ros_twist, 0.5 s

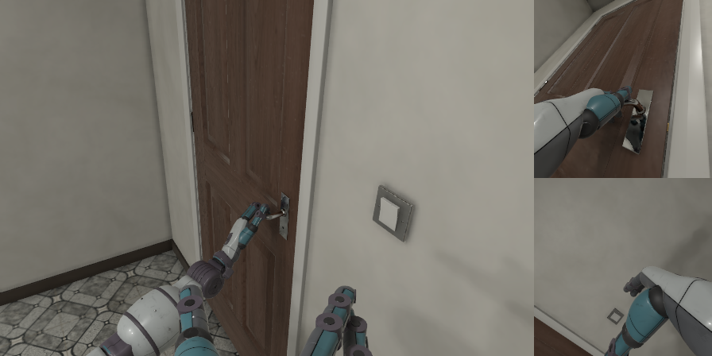R 578 44 1403, 59 80 -11, 81 -59 4, 119, tips 21 -14 152, 30 130 154, 6 130 155. L 975 641 951, 98 -16 -15, -22 -69 -69, 0, tips 83 -118 99, 33 -101 129, 7 -106 137. Camera 438 -176 1685, 46 74 -49, 86 -51 3

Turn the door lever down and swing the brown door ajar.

right_twist: {linear: {x: 0.000, y: 0.000, z: 0.000}, angular: {x: 0.00, y: 0.00, z: 0.00}}
right_gripper: {position: 0.119}
right_thumb: {thumb_x: 0.000, thumb_y: 0.000, thumb_z: 0.000}
right_index: {index_x: 0.000, index_y: 0.000, index_z: 0.000}
right_middle: {middle_x: 0.000, middle_y: 0.000, middle_z: 0.000}
left_twist: {linear: {x: -0.002, y: -0.035, z: -0.004}, angular: {x: -0.48, y: 0.00, z: 0.00}}
left_gripper: {position: 0.000}
left_thumb: {thumb_x: 0.000, thumb_y: 0.000, thumb_z: 0.000}
left_index: {index_x: 0.000, index_y: 0.000, index_z: 0.000}
left_middle: {middle_x: 0.000, middle_y: 0.002, middle_z: -0.001}
